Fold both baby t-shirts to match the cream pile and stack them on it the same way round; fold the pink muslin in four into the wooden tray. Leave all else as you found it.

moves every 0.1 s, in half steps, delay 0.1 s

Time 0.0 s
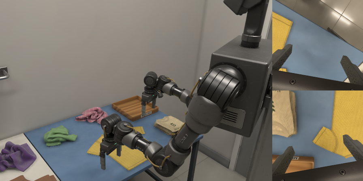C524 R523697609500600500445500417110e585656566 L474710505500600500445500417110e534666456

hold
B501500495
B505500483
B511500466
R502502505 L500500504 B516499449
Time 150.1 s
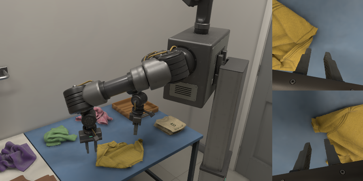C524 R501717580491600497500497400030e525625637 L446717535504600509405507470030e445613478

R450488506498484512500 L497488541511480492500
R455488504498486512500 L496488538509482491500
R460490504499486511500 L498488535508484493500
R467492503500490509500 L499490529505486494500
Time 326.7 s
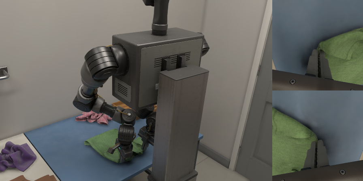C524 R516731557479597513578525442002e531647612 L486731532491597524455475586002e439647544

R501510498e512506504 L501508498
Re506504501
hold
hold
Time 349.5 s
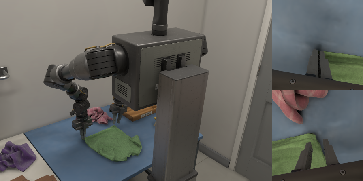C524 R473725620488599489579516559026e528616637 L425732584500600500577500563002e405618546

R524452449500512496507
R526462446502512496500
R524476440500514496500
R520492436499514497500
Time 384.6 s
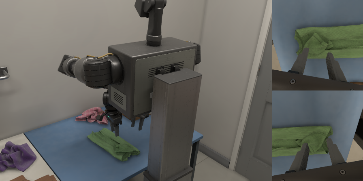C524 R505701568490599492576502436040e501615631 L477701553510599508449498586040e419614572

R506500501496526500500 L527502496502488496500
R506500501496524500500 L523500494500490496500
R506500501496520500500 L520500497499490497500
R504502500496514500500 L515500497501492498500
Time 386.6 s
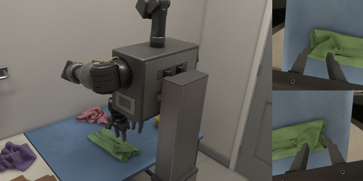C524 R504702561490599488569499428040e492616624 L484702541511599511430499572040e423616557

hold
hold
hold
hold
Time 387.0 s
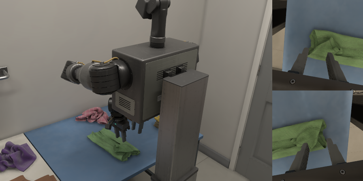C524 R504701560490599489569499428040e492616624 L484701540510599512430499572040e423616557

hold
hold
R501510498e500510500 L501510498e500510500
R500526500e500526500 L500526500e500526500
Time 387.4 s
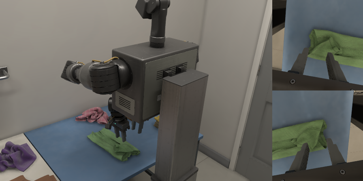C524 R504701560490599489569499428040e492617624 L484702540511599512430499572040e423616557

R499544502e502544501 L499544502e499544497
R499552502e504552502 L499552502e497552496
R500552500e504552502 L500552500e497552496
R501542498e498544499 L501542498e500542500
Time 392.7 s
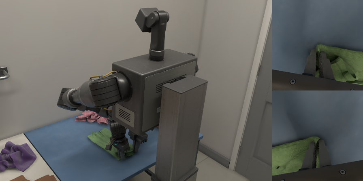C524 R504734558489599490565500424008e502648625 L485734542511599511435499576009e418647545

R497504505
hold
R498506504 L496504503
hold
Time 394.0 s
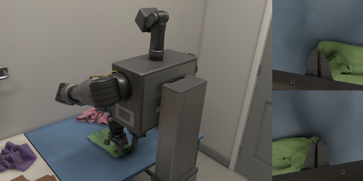C524 R501725561488599489566499425004e499638628 L483725544512599510434501575003e415638548

R478452525496496495500 L477452522496498495500
R474454529494496495500 L474454525494498495500
R470458532492496494500 L471456530493498492500
R466462536491496491500 L467462533491498491500
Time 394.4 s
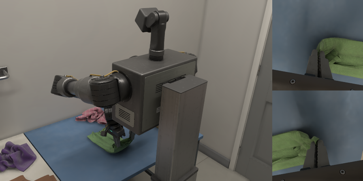C524 R497715566491599485568495426004e502627635 L478715549515599507433505574003e408627546

R462464539489496490500 L463466537489500490500e457452471
R460470542489498490500e534454538 L460470542489500490500
R456476545488498489500e533460533 L456474545488500489500
R455482549488496489500 L456482545488498489500
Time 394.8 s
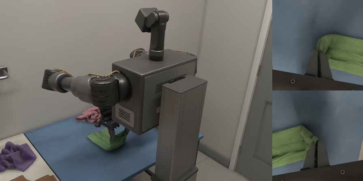C524 R489709574499598478568485429004e509618643 L471709556522598500433515573003e400619540

R456488547486496488500 L456490545487498486500
R453498548487496486500 L456500547485498485500
R453508548485496485500 L454506546485500485500
R457514543485496485500 L458512542487500486500
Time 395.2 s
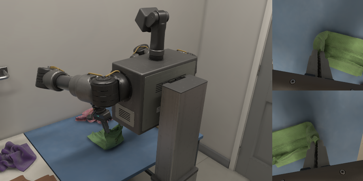C524 R480707583508595469569472433004e512616646 L462707566531595490435529570003e397617537

R468514535488498489500 L467514533489500487500
R483508520493500492500 L481510519
hold
hold
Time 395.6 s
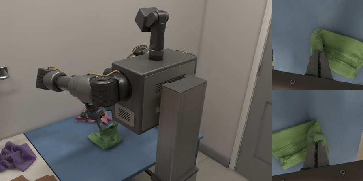C524 R474709590515591462567462436004e510617644 L456709572538591484437538568003e397618538

R501500498 L503500499500500500500
hold
hold
hold
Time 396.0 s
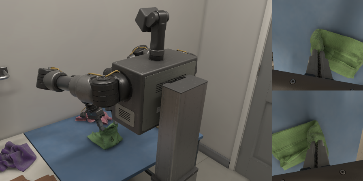C524 R474709589515591462567463436004e510617644 L456709572538591484437537568003e397618538

L501500498
hold
hold
hold
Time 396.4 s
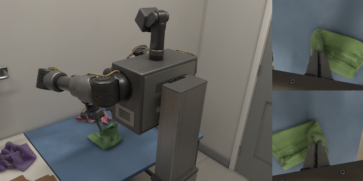C524 R474709589515591462567463436004e510617644 L456709571538591484437537568003e397618538

hold
hold
hold
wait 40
R490508511496498495500 L490508511496500495500
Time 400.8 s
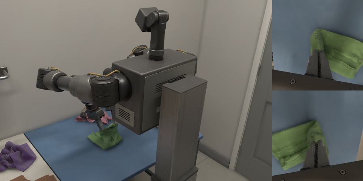C524 R474709589515591462567463436004e510617644 L456709572538591484437537568003e397618538

R477518522491496491500 L479516523489500490500
R468526531489496487500 L470526532486500488500
R464530535489498487500 L466530534486500488500
R467534533489498487500 L467534533489500490500
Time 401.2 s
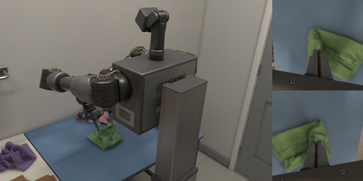C524 R468714595523587456565453440004e504619639 L451714577544587477440548565003e402621542

R472536528489498490500 L472534528491500491500
R476536524493496492500 L477536522491500491500
R479536523493498492500 L480536521492500494500
R483534520493498492500 L482536518492500494500
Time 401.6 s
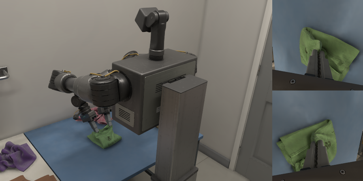C524 R463721600529582451563445445004e494625628 L446721582550582471444556561003e412626550

R485532517494500495500 L483532516494500495500
R489528512496500495500 L487528511494500495500
R491522509497500496500 L493522510
R494512503 L497512505498500499500
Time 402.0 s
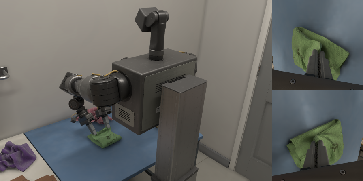C524 R461726603532579448561440447004e488632617 L443727585553579468446560559003e423632556

hold
hold
hold
hold
hold
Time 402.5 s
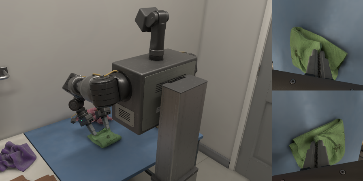C524 R460727603532579448561441447004e487632615 L443727585553579468446560559003e424633556

hold
R498500504 L496500503502500501500
R498502508503500504500 L493500505504500502500
R495504509504500505500 L490502506506500505500
R497502510504500505500 L490502506506500505500
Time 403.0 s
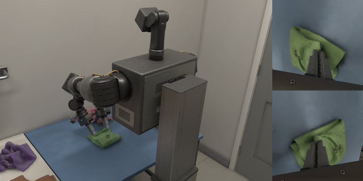C524 R460727604531580449562442446004e488632616 L442727586551580470445558560003e423632556

R497502510504500505500 L493502505506500505500
R498502508504500505500 L492502503
R498502504 L496502503
hold
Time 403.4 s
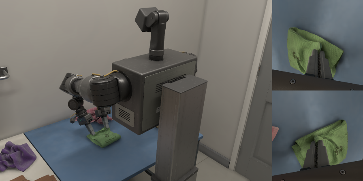C524 R459728606529582451563445445004e489632618 L440728587550582472444555562003e421632555

hold
L500500500502500501500
hold
hold
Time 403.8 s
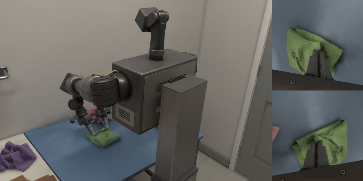C524 R459728606529582451563445445004e489632618 L441728587549583473443554562003e421632554

hold
hold
R502500501500500500510 L499500497498500499510
R500500500
L499500497497500501500
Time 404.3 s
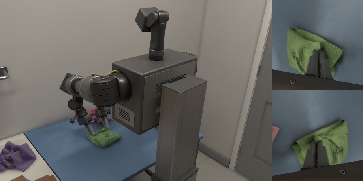C524 R459728606529582451563446445004e489632618 L440728587550582473444555562007e421632555

R499500502502500501500 L501500498499500502500
R499500502502500501523 L500498500501500503513
R499500502502500501500 L499498502
R496500503503500504500 L495500504503500504500
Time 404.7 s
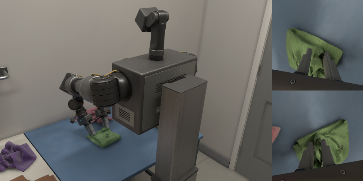C524 R459728606528583452563446444027e489631619 L440728587549583473443554562026e421631554

R492498507506502505500 L492500507504500505500
R488496514509502509500 L487498511509500509500
R485496517511502510500 L485496517512500511500
R481494519513502514500 L481494519513498514500
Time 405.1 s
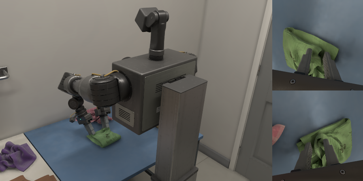C524 R457728608523587456565453441027e491629623 L438728589544587477440547565026e418630553

R478492520515500515500 L479492523513498514500
R480490521515500515500 L479490523515498515500
R482488518513502514500 L484488519515498515500
R485482515512502515500 L486484513515498515500
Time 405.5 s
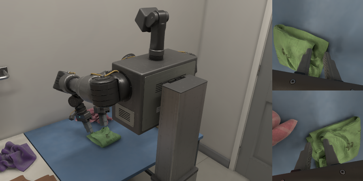C524 R453726612514593465569466436027e495626629 L434726593535593486435535568026e412626550

R492474507513502514500 L492474507513498514500
R496464503513502514500 L498464504513498514500e463462476
R501456498513502514500e529458540 L503456499511498513500
R505450496511502513500 L505450496511500513500
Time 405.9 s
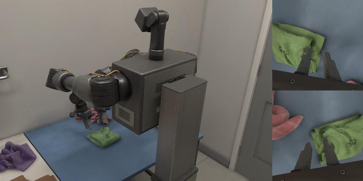C524 R452719613505596474571479433027e501619637 L433719594526596495431522569026e405619545

R513450489511500513500 L511448488511500513500
R519450481511500513516 L519448481512500511516
R525456473511500510500 L524456474511498510500
R525462473507502508500 L525462473509498509500
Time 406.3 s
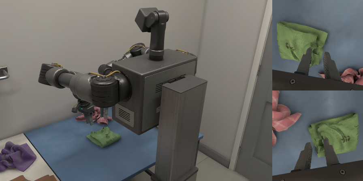C524 R455709610496598482572490431036e508612643 L436709591518598504430510570033e399613540

R518478482504502505500 L516478481
L506492492
R500500500
hold
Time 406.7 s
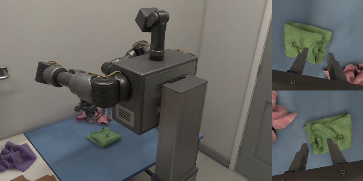C524 R457707608494599484571493430043e509610645 L439706588516599506429507570042e397611539

hold
hold
hold
hold
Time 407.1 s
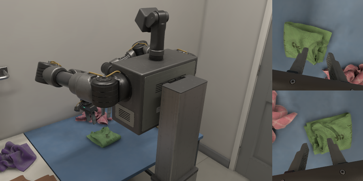C524 R457707608494599484571493430043e509610645 L439706588516599506429508570042e397611539

R508502488501500503500 L509502491503500504500
R518502478504500505500 L519504481504500505500
R528502467506500505500 L531504471505500507500
R533502463508500506500e500500500 L535504466507500508500e500500500
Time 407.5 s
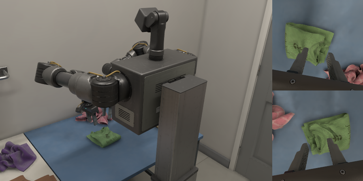C524 R460707604492599486572496430043e510611645 L442707585513599508429504570042e397612538

R536506460510500507500 L537506463507500508500
R536506460510500507500 L537506463507498508500
R535508462508500506500 L536508465507498508500
R532510465506500505500 L534510466507500508500
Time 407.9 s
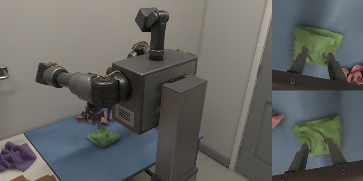C524 R467708596487599493571505430043e510612645 L449708578507599513428496570042e398613539

R528518467506500505500 L530518468505500507500
R525526468506502505500 L528526472505500507500
R524536472506502505500 L527536474505500507500
R524542474504500505500 L524542474504500505500
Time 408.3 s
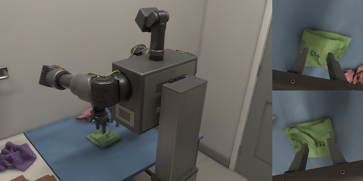C524 R473713590483598497571510430043e507618642 L455713572502598518429489569042e401618542

R520540479504500505500 L520540479504498505500
R515532483e491528486 L515532483e516528508
R510520489 L510520489e510512507
R503506495502500501500 L504506497e504504502
